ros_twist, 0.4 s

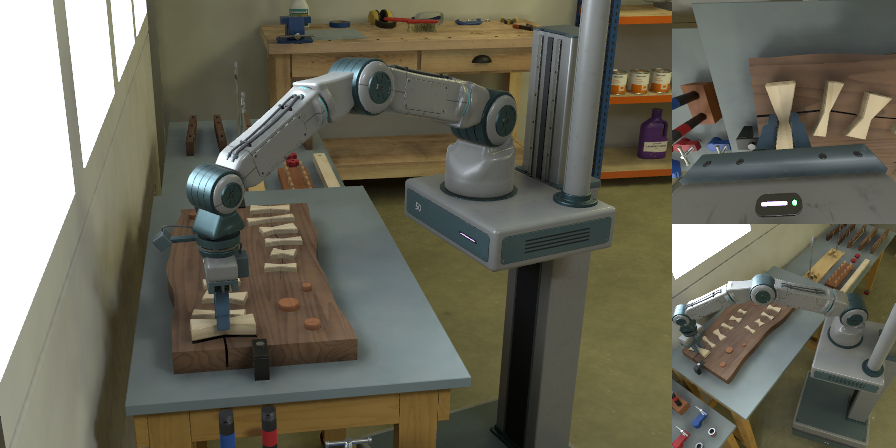R 716 239 70, 0 -1 -100, -22 -98 1, 18. Base. Camera 1081 1448 723, -40 -84 -36, -90 43 0

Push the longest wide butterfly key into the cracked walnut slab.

twist: {linear: {x: -0.002, y: 0.002, z: -0.034}, angular: {x: 0.00, y: 0.00, z: 0.00}}
gripper: {position: 0.000}
cmd_vel: {linear: {x: 0.000, y: 0.000}, angular: {z: 0.000}}
